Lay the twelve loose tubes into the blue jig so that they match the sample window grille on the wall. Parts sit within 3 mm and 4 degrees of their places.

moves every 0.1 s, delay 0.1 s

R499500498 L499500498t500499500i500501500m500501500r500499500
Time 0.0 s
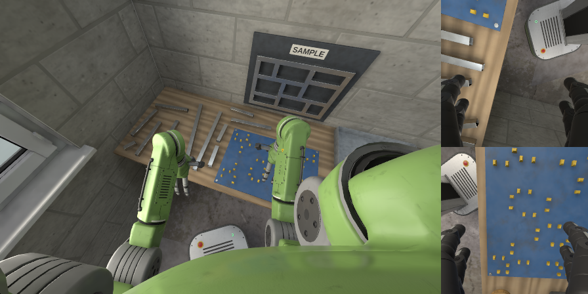C559 R550661325499600502523499597126t518426647i518574647m482574647r482426647e538627250 L460662311501600501493501400126t518574647i518426647m482426647r482574647e444618233

R496499508500499499500t500506500i500494500m500494500r500506500 Lt500494500i500506500m500506500r500494500
R492496522500498499500t500512500i500489500m500489500r500511500e505494531 Lt500488500i500512500m500512500r500488500
R487493536501496498500i500489500m500489500r500511500e505488542 Lt500488500i500512500m500512500r500488500
R484492544501495497500t500509499i500489499m500489499r500511499e504485550 Lt500491500i500511500m500511500r500489500
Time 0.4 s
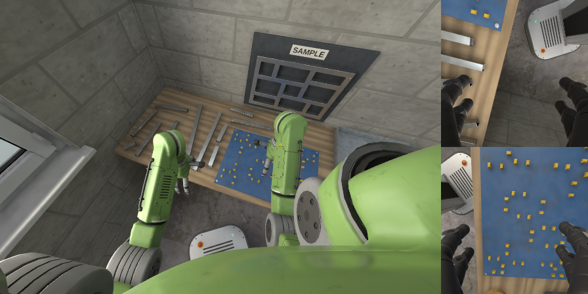C559 R549661331500600501521499598115t518435647i518566647m482566647r482434647e539626254 L461662311501600501493501400115t518565647i518435647m482435647r482565647e445618233

R481492548501495496500t500506500i500489500m500489500r500511500e501485554 Lt500494500i500511500m500511500r500489500
R478491549501494496500t500506500i500489500m500489500r500511500e498488556 Lt500495500i500511500m500511500r500489500
R474491548502493495500t500506500i500488500m500488500r500512500e495491555 Lt500495500i500511500m500511500r500489500
R470491546502491493500t500506500i500489500m500489500r500511500e490491552 Lt500494500i500511500m500511500r500489500
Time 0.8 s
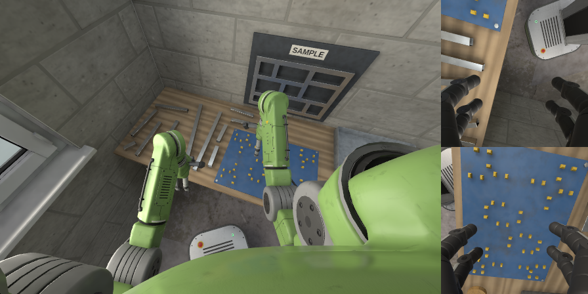C559 R540657352505600502513498599094t518443647i518553647m482553647r482447647e538619273 L460662311501600501493501400093t518557647i518448647m482448647r482552647e444618233

R467493537502490489500t500507500i500489500m500489500r500511500e486490543 Lt500493500i500511500m500511500r500489500
R466495524501490486500t500508500i500488500m500488500r500512500 Lt500492500i500511500m500511500r500489500
R466496518500489485500t500509500i500488500m500488500r500512500 Lt500491500i500512500m500512500r500488500
R466495518499489485500t500509500i500488500m500488500r500512500 Lt500491500i500512500m500512500r500488500
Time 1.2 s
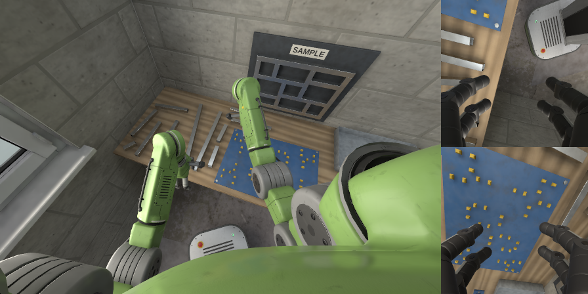C559 R528655365522598504498496600072t518452647i518540647m482540647r482460647e531614287 L460662311501600501493501400072t518548647i518460647m482460647r482540647e445618233

R469494519499490487500t500509500i500488500m500488500r500512500 Lt500491500i500512500m500512500r500488500
R473495517499491490500t500510500i500495500m500495500r500505500 Lt500490500i500505500m500505500r500495500
R481497511500493494500t500512500i500494500m500494500r500506500 Lt500488500i500506500m500506500r500494500
R491498503t500512500 Lt500488500
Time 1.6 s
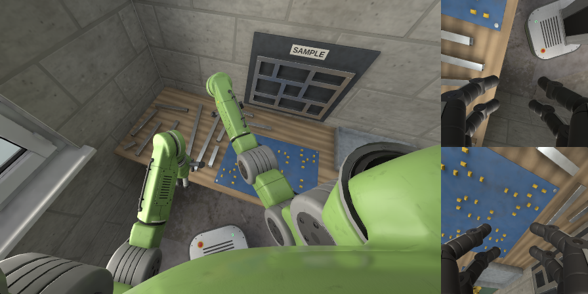C559 R516653374538592506484500599049t518463647i518529647m482529647r482471647e521609297 L460662311501600501493501400049t518537647i518471647m482471647r482529647e445618233

Rt500503499i500493498m500493498r500507498 Lt500497499i500507498m500507498r500493498
Rt500510497i500482494m500482494r500518494 Lt500489496i500518494m500518494r500482494
Rt500501500i500499500m500499500r500501500 L499501497t500497499i500502499m500502499r500498499
R499500498t500508499i500493499m500493499r500507499 L498501498t500491498i500508498m500508498r500492498
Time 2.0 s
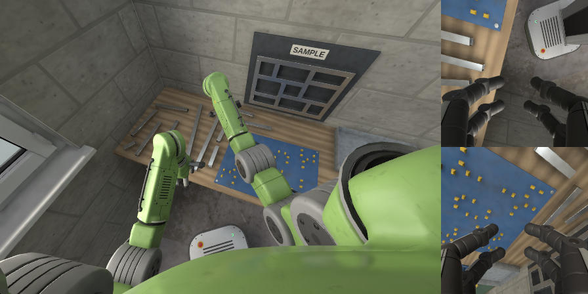C559 R515653374538592507482500598027t518474645i518517644m482517644r482483644e519608298 L460662310501600501493501400027t518526645i518482644m482482644r482518644e445618233

Rt500497502i500509503m500509503r500491503 L495502500501501501500t500504502i500491503m500491503r500509503
Rt500500501 L491502503502503502500t500502501i500493502m500493502r500507502
Rt500498501 L486502505504505504500t500503502
Rr500496501 L482502508505506507500i500496501m500496501r500504501
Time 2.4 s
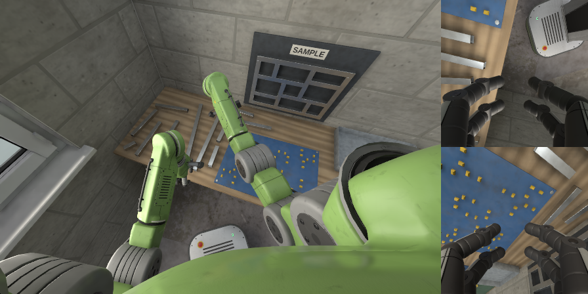C559 R515653375538592507482500598032t518474647i518523646m482523646r482477646e519608298 L458662312499600503490503401032t518526646i518477646m482477646r482523646e445618233

Ri500502500m500502500r500498500 L477501510506508509500
L473500513507511511500
L468498516507513513500
L464496519507514516500
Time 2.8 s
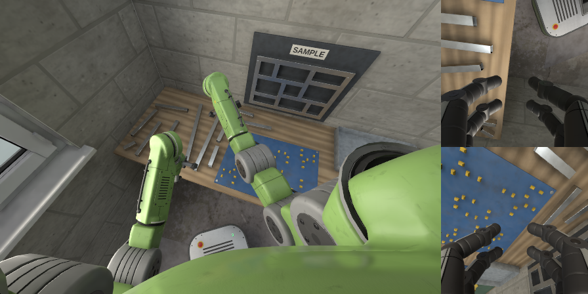C559 R515653374538592507482500598035t518474647i518525646m482525646r482475646e519608298 L448662318486598513475509404034t518525647i518475647m482475647r482525647e444619232

L460493520508516518500
L457489521508518521500e501501508
L454485522507519524500e501500508
L453481523505521527500e501501508
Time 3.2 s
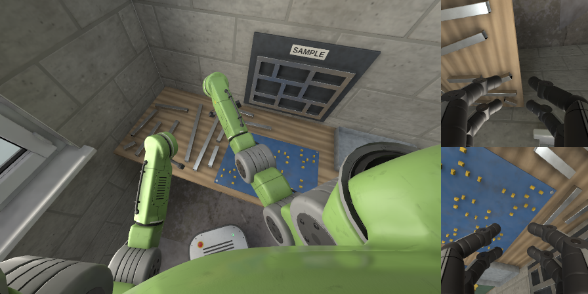C559 R515653374538592507482500598035t518474647i518526646m482526646r482475646e519609298 L431658327465589528450508413034t518525647i518475647m482475647r482525647e444620232

L453476523504522530500e501502508
L454470523503522534500e500502507
L456464523501522537500
L459459522499523539500
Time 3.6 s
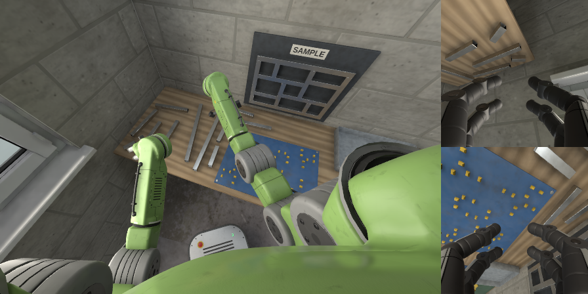C559 R515653374538592507482500598035t518474647i518526646m482526646r482475646e519608298 L411645338441567546428482433034t518525647i518475647m482475647r482525647e444620231

L464454521497522542500
L470452519494521546500
L477450518492520548500
L486450516490519550500
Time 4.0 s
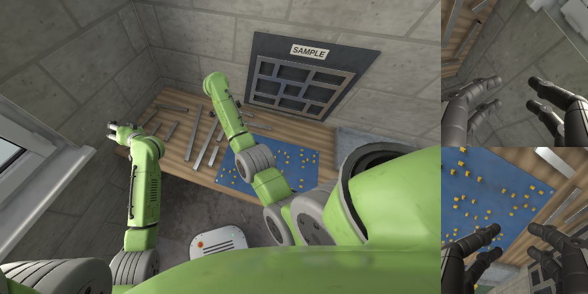C559 R515652374538592507482500598035t518474647i518526646m482526646r482475646e519608298 L397624348429530563437433460035t518525647i518475647m482475647r482525647e444622230

L494451514488518553500
L503455513487516555500
L512461512486515557500e499506505
L520469511485514558500e499507504
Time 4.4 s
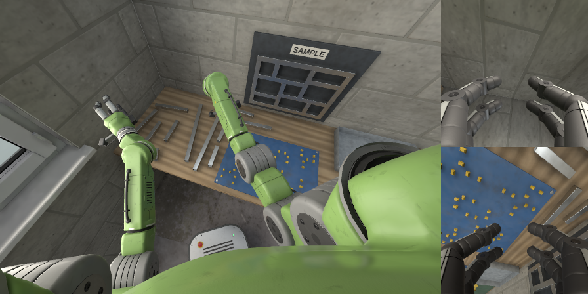C559 R515652374538592507482500598035t518474647i518526646m482526646r482475646e519608298 L396603355439492578496401487035t518525647i518475647m482475647r482525647e444622229

L526478509485512560500
L531487507485511560500
L535499505485511560500
Re504500507 L537511502486511561500e499507504
